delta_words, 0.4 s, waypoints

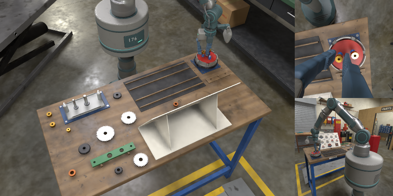R 320 997 1170, 1 100 0, 100 -1 -3, 24. Base. Camera 1084, -1 77 64, 100 1 0

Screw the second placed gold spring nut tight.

R left 5 away 9 ccw 54
